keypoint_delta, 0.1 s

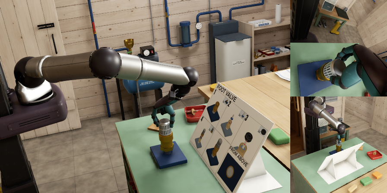R 4 644 1220, 0 100 -1, -88 0 47, 41, tips 16 17 124, 24 74 125, 6 73 125, -10 43 55, -22 42 50. Camera 805, -5 39 92, 99 12 0

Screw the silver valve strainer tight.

R500500500487501507512501492t502521494i499489498m500490497r500500500l501499501
